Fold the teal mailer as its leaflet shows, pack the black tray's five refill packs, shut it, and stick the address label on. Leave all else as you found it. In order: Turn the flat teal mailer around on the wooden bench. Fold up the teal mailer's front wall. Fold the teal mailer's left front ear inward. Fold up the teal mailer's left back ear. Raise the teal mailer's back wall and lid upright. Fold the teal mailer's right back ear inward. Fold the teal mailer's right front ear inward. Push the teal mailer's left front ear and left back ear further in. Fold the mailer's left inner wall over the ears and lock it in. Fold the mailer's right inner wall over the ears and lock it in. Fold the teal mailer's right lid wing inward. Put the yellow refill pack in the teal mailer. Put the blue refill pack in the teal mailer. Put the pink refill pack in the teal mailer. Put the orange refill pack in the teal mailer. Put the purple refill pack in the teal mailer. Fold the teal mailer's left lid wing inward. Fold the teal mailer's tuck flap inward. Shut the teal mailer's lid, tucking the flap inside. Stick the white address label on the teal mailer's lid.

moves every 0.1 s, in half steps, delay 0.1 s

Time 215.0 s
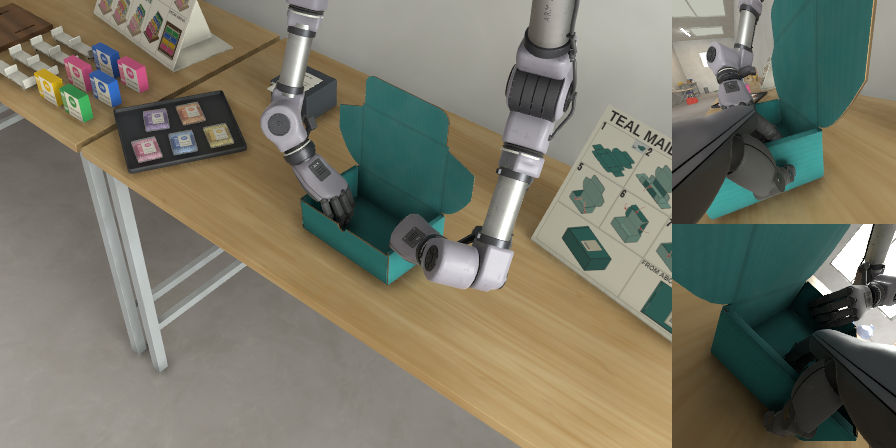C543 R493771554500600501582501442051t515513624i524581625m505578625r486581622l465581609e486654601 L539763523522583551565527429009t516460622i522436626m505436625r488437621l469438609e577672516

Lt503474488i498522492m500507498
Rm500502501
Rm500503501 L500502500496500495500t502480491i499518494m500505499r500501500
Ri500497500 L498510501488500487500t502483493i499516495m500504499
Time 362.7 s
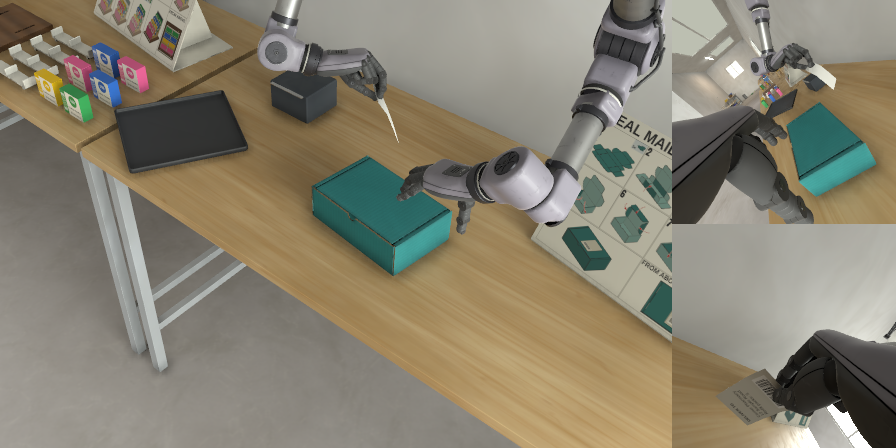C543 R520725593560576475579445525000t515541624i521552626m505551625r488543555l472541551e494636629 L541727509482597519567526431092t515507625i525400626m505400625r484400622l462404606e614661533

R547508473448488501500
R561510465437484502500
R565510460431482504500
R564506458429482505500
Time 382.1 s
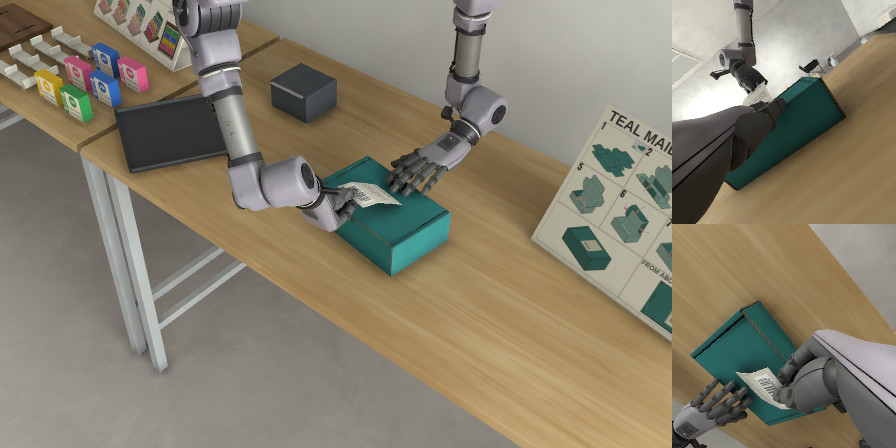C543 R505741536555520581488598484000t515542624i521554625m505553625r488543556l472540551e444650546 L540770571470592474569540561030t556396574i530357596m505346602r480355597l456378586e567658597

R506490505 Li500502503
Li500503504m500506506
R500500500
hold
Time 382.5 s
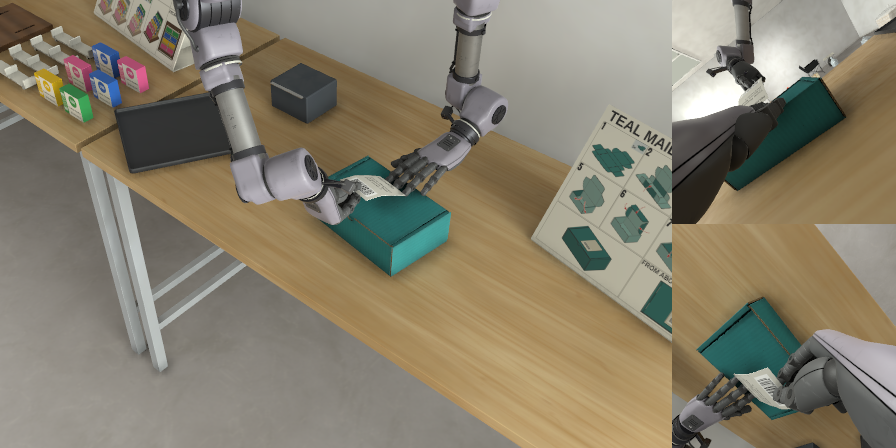C543 R505740536555520581488598484000t515542624i521554625m505553625r488543556l472540551e444650547 L540769571470592473569540561030t556396574i530357597m505347602r480355597l456378586e567658597

R502498499 L503504500
R503486500497500500500 L505496504505502496500
R504474502 L510488507505504496500
R510480510497500502500 L523480518i500502502
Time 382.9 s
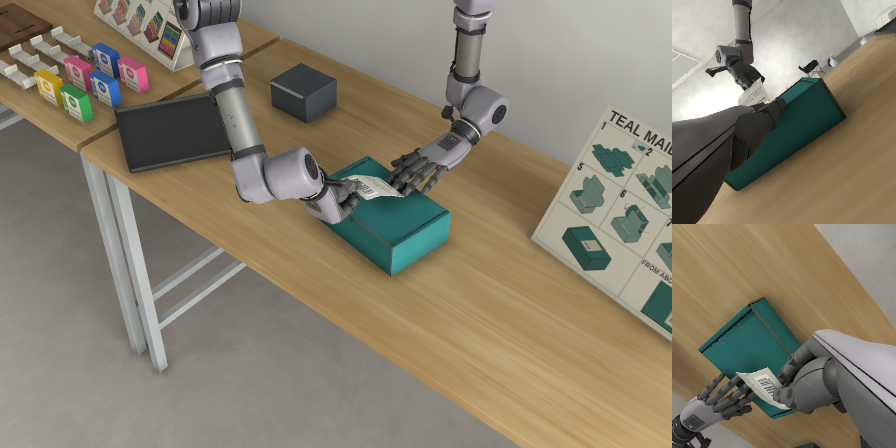C543 R506738536556521580488598483000t515542624i521554625m505553625r488543556l472540551e443648548 L541769571470592475570539560028t556396574i530358599m505348604r480356599l456378586e567656600

R517492517497500502500 L531476525504502495500i500499499r500499499
R521502522497500502500 L528466524505500494500i500498497m500498498
R519508519497500502500 L520454517507500492500m500495495
R511506512 L515452514507500490500i500499498
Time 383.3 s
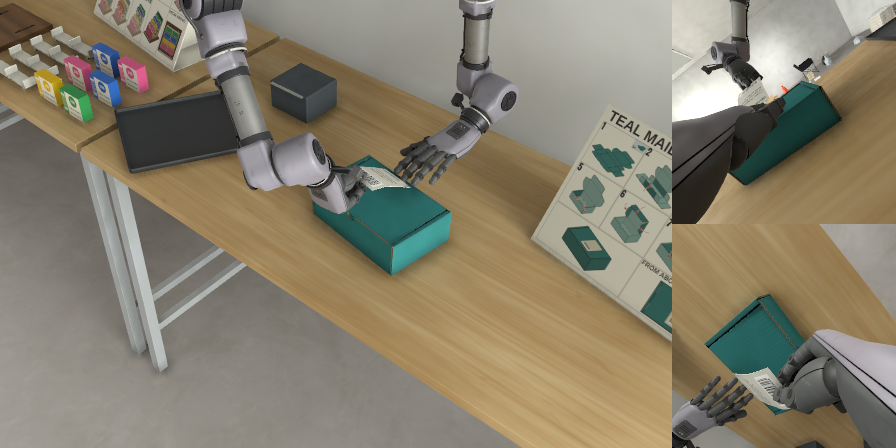C543 R510737540555524580486597480000t515542624i521554625m505553625r488543556l472540551e448646553 L547761576474594479572533561028t556396574i530358598m505349605r480356598l456378586e567648609

R504502505 L513458511507500490500i500499499
L506474505m500499499
hold
hold
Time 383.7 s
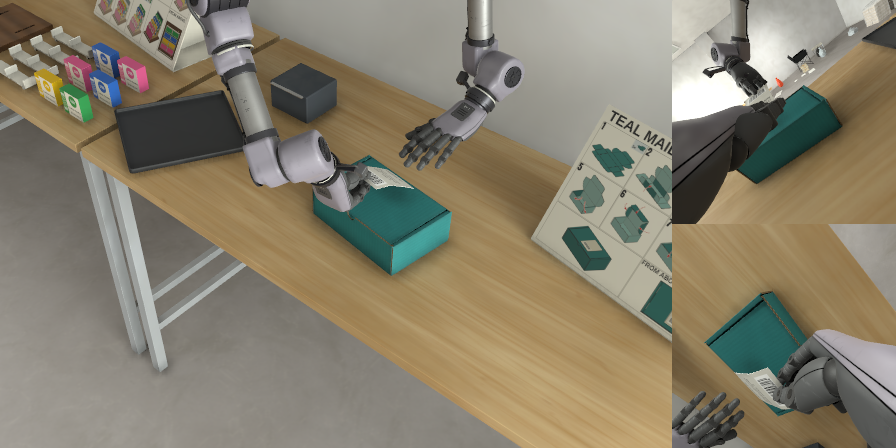C543 R510737541555524580486597480000t515542624i521554625m505553625r488543556l472540551e448646553 L549755578478596483574528562030t556396574i530357597m505347602r480356598l456378586e566641615

hold
R502520503498502501500
R505538506t501509497i500495498m500496498
R505540504497502502500t501508497i500496498
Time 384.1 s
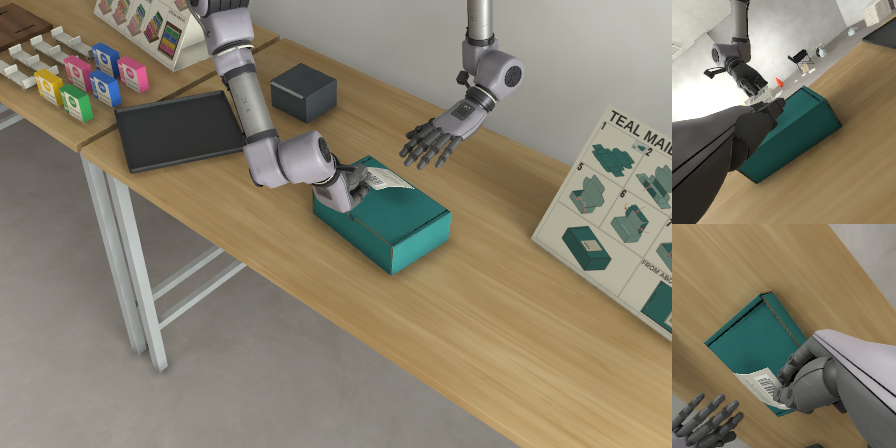C543 R511741542556525579485597479000t515542624i521554625m505553625r488543556l472540551e450648553 L549755578478596482573528562030t556396574i530357597m505347602r480356598l456378586e566641615

R500534500494500505500m500497499 L498502497
R497528500494500505500 L485510486
R498522497492500503500t501507498 L474522475
R498512497 L472530471
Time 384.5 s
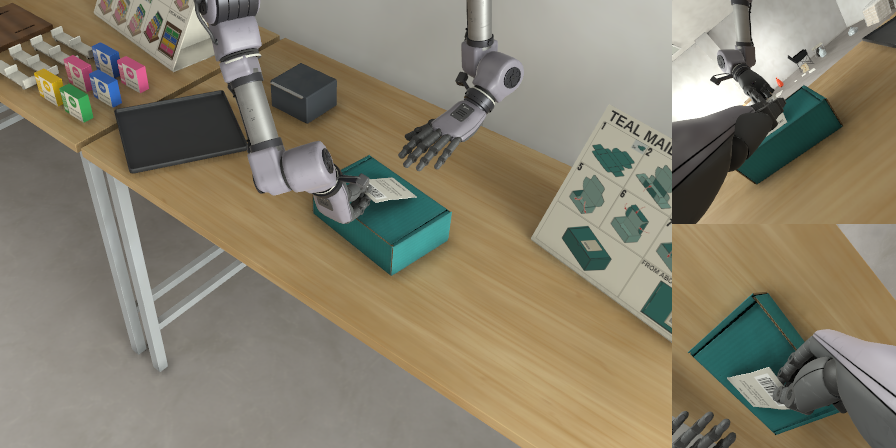C543 R511748542555530578483595475000t515542624i521554625m505553625r488543556l472540551e452650552 L546757575478596482573528562030t556396574i530357597m505347602r480356598l456378586e564643612

R499504498498500501500 L479532481
L487532489
L494530495499500498500
Ri500496499r500500501l500500501 L496526498
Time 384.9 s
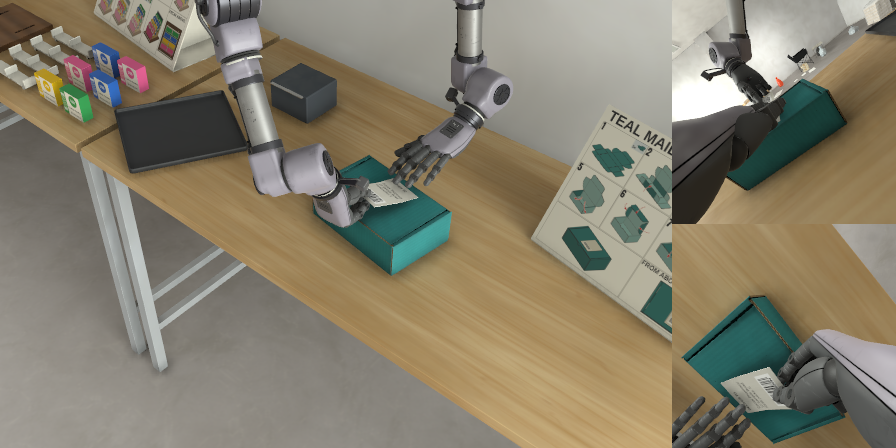C543 R510749541555531578483595474000t515542624i521554625m505553625r488543556l472540551e452650552 L543763572479596482573528562030t556396574i530357597m505347602r480356598l456378586e563649607

L498522501
L502520499
L502520499m500501501
L502516499m500502502
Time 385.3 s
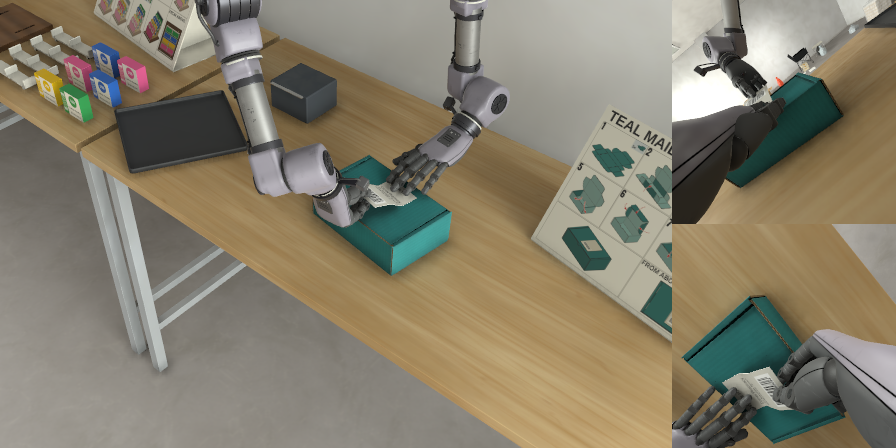C543 R510749541555531578483595475000t515542624i521554625m505553625r488543557l472540552e452650552 L543768572478596481573529561032t556396574i531355595m505344599r480354596l456378586e564653603

Lm500503504
L500508500505500496500m500504505r500503504
Lm500505506r500504505
Rt500505499i500497499m500498499 Li500503504m500506507
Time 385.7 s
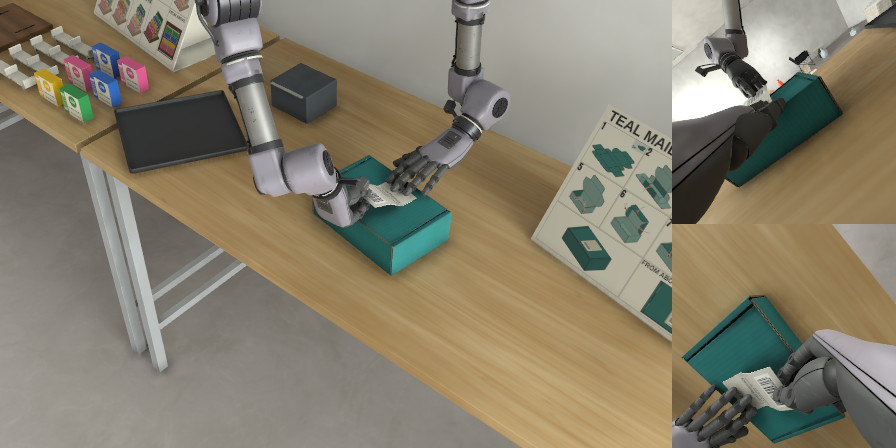C543 R510749541555531578483595475000t515542624i521554625m505553625r488543557l472540552e452650552 L543768572477595480573531561033t556396574i531354593m505343598r480353594l456378585e565653602

Rt500502500i500499500m500499500 Li499504505m500506507
Rt500499500i500501500m500501500 Li499504505m500507508
Li499505506m500507508r501504505
Ri500501500m500501500 Li499505507m500508509r501505505
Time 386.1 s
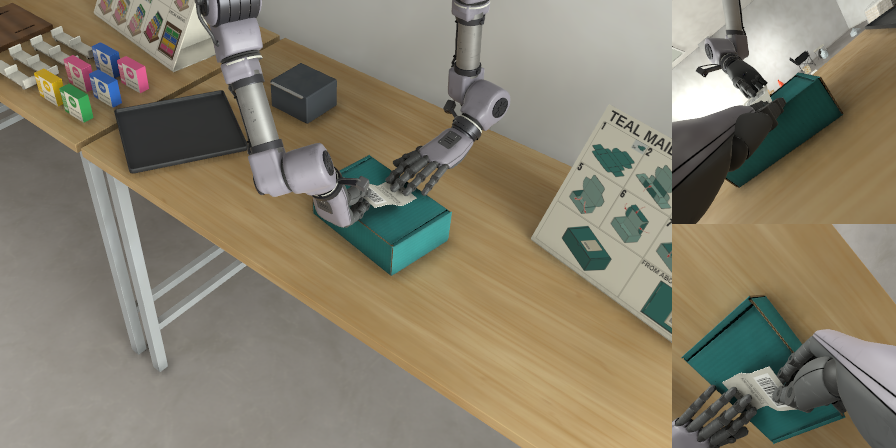C543 R510749541555531578483595475000t515541625i521555625m505554626r488543557l472540552e452650552 L542768572477595479573531561032t556396574i531355594m505344599r480353595l456378586e565653602

Rt500499500i500502500m500501500 Li499506507m500508509r501506506
Rt500497500i500504500m500503500 Li499505506m500509509
Rt500492500i501508500m500506500r500499503l500499502 Li499504505m500509510
Rt500490500i501512500m500508500r500499505l500499504 Lr501505506
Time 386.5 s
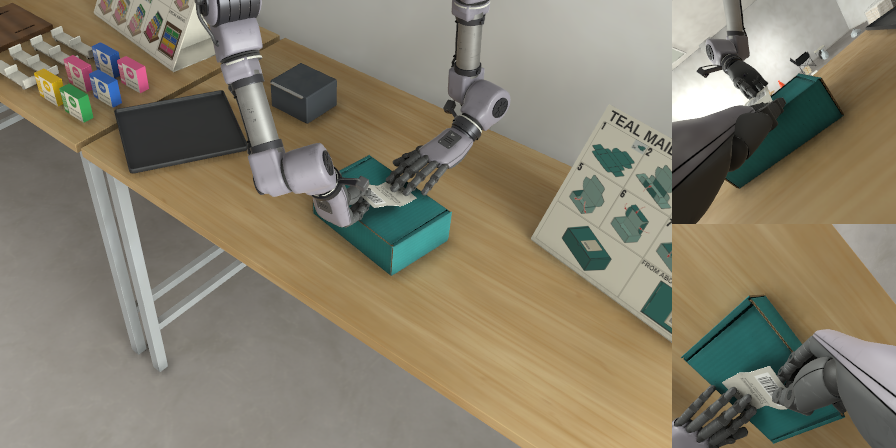C543 R510749541555531578482595475003t515539625i521557625m505557626r488543557l472540552e452650552 L542768572476595479573532561031t556396574i530356596m505345600r480355597l456378586e565653602

Ri501512500m500507500r500499505l500499505 Lr501506506
Ri501505500m500508500r500499505l500499504 Li499505505m500509510r501505506
Ri500499500m500508500r500499504l500499503 Li499505505m500510510
Ri500498501m500509501r500499503l500499502 Lr501505506
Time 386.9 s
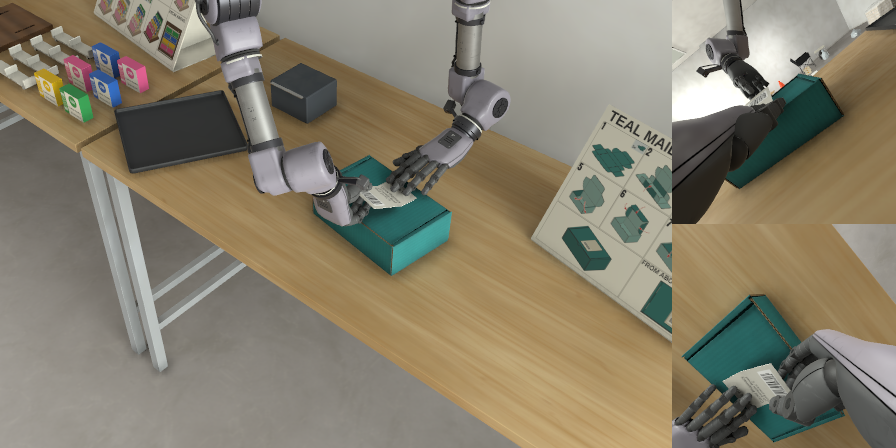C543 R510748542555531578482595474018t515530625i522567625m505559624r489541564l473538557e452649553 L542768572476595479573532561031t556396574i530356596m505345600r480355597l456378586e565654602

Rm500510501 Li499506505m500510510
Ri500498500
Rm500512502l500500501 Li499506506m500510511r501506506
Li499506506
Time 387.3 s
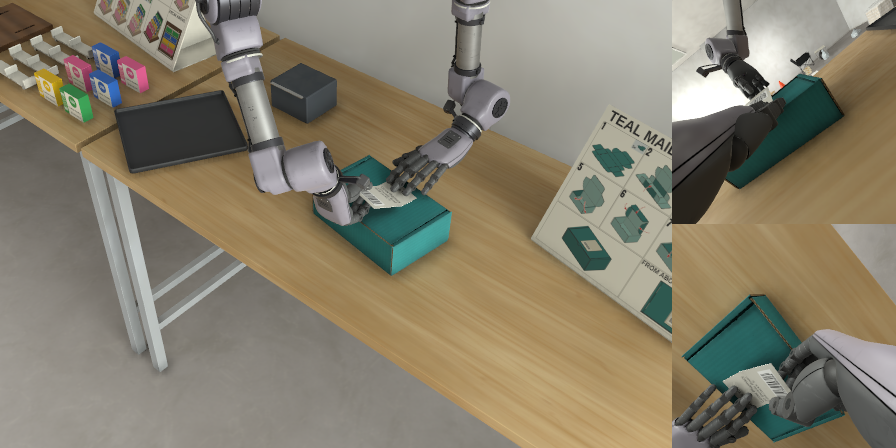C543 R510748542555532577482595474017t515530625i522564625m505559623r489540566l473538559e452649553 L542768571476595479573532561030t556396574i530357596m505346601r480355597l456378586e565654602

Rm500513503 Lm500511511
Rm500514503 Li499506506m500510510
Rm500515503 Lm500510510
Rm500516503 Lm500511511
Li499505506r501505505
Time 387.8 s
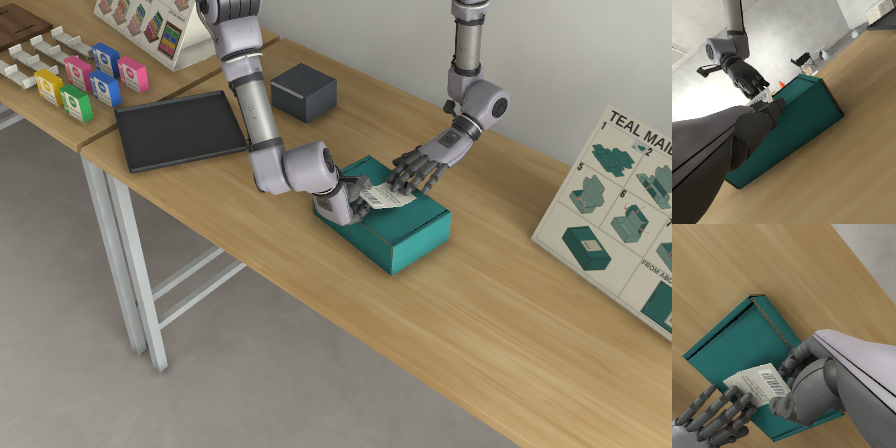C543 R510748542555531577482595474017t515530625i522564625m505560624r489540566l473538560e452649553 L542768571476595479573532561030t556396574i530357597m505346601r480356598l456378586e565653602

Rm500517504
hold
Rm500518504 Li499505507r501505506
hold
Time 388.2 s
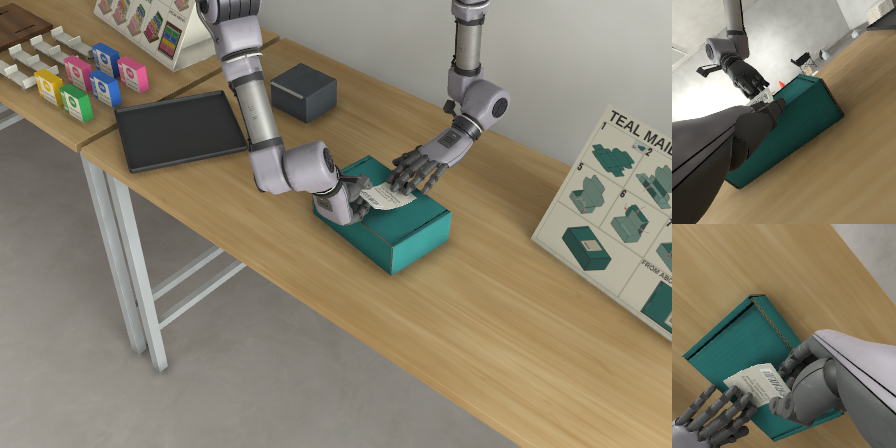C543 R510748542555531577482595474018t515530625i522564625m505561625r489540566l473538560e452649553 L542768571476595479573532561030t556396574i530357597m505346601r480356598l456378586e565654602

Ri500499500m500518503 Li499505506
Rm500518503 Lr501505505
R496506495 Li499505506m500512511
R494504492m500519503 Li499504504
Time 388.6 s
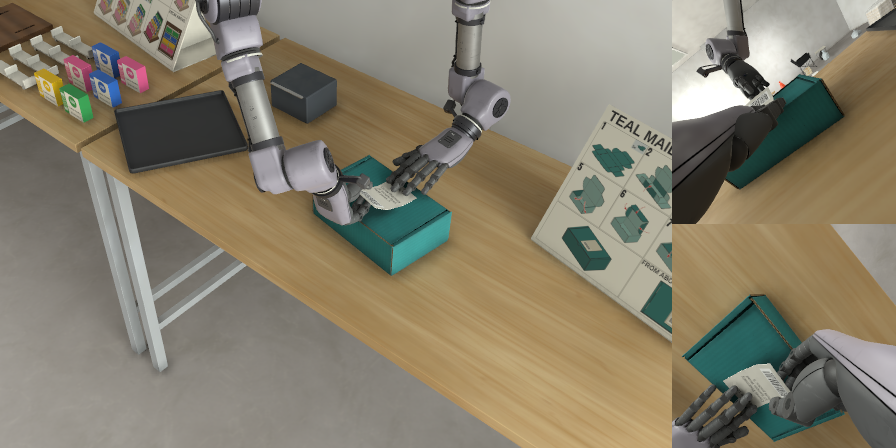C543 R510748542555531577482595474018t515530625i522564625m505562625r489540566l473538560e452649553 L542768572476595479573532561030t556396574i530357598m505346602r480356598l456378586e565654602

R489504488
R487504485
R487504485500498500500i500497499m500517502 Lm500512512r501504504
Li499504503
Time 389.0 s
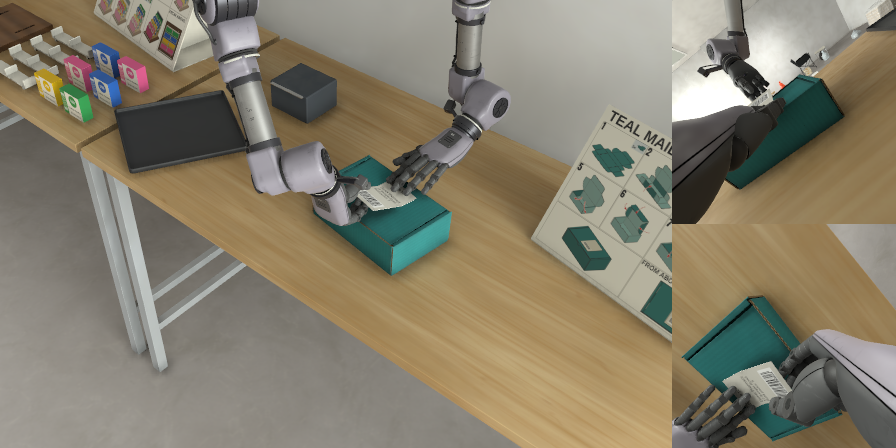C543 R509747541555531578482595475021t515530625i522567626m505565626r489540566l473538560e451650552 L542768571476595479573532561029t556396574i530357598m505347602r480356598l456378586e565653602

Ri500495499m500515502 Li499504503
Li499504503m500512511
Ri500495498m500514502 Li499503502
R491502492i500495498 Li500502501
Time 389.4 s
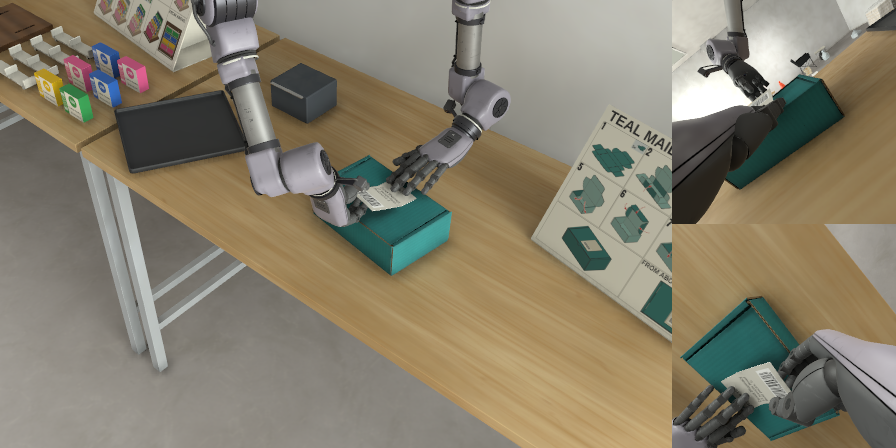C543 R509747540554531578482595475021t515530625i522565626m505565626r489540566l473538560e451650551 L542768571476595479573532561029t556396574i530357598m505347602r480356598l456378586e565653602

R489498488i500495498m500513502 Li500502500m500512512
R484496485 Li500501499r501504505
R479496481i499493498m500510502 Li500500498
R476498478m500507502 Lr501504505
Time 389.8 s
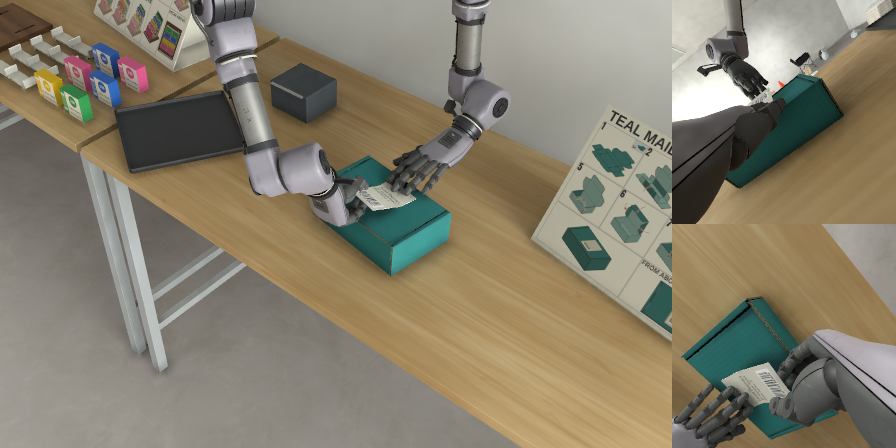C543 R507747539554531578482595475024t515530625i522566626m505571627r489540566l473538560e449649550 L542768571476595479573532561031t556396574i530356594m505345600r480354596l456378586e564653602

R479498478m500504501 Li500499498r501505506
R484500482i500495498m500502500 Li500499498
R494500492m500494499 Li500501502m500515515r501504505
Ri500499499m500490498 Li500500502r501504504
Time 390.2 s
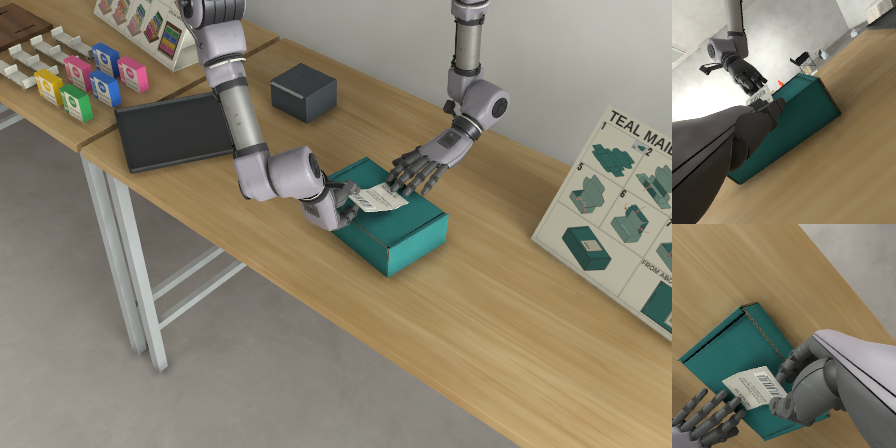C543 R504746536554531578482595475022t515530625i522560624m505574627r489540566l473538560e446649548 L542768571476595479573532561031t556396574i531355593m505345600r480354597l456378586e564653602

Ri500501500 Li500501502m500515515
Rm500495499 Li500502503m500516515
Ri500502501 Li500501501r501505506
Ri500502501 Li500501502m500516515
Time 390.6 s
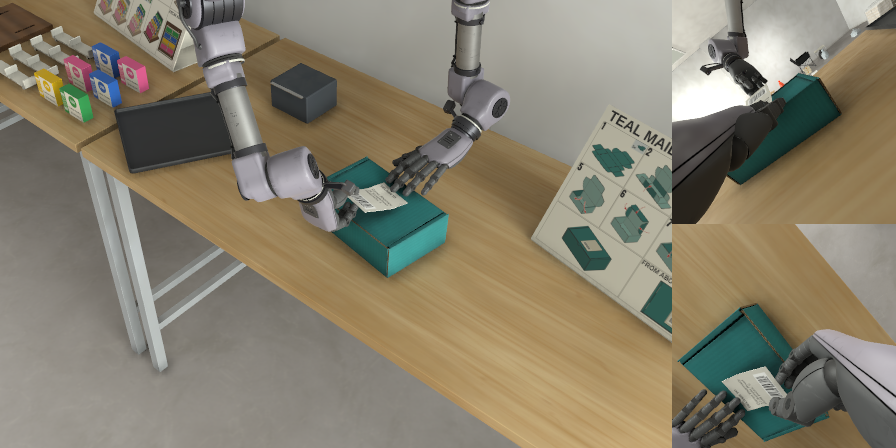C543 R504746536554531578482595475018t515530625i522560624m505564626r489540566l473538560e446649548 L542768571476595479573532561031t556396574i530356595m505346601r480355597l456378586e565653602

Ri500503501 Li500501502m500516515
Li500502502m500516515r501504504
hold
R500500500 Li500502502
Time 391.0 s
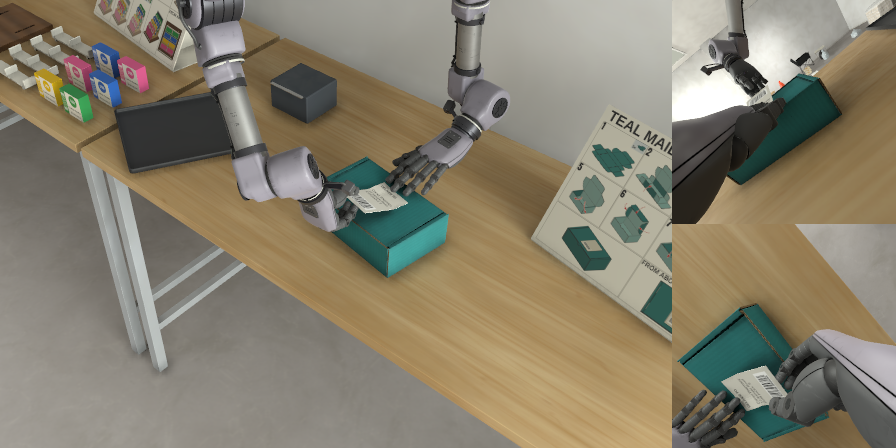C543 R504746536554531578482595474019t515530625i522563625m505564626r489540566l473538560e446649548 L542768571476595479573532561030t556396574i530356596m505346601r480355598l456378586e565653602

Lm500517516r501505505
Li500502503
hold
hold
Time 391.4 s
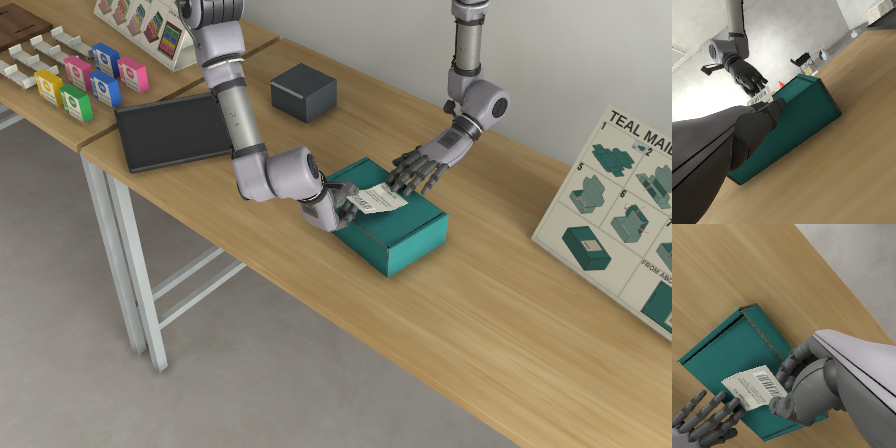C543 R504746536554531578482595475019t515530625i522563625m505564626r489540566l473538560e445649548 L542768571476595479573532561030t556396574i530356597m505346602r480356598l456378586e565653602

hold
Lr501504504
Ri500501501
hold
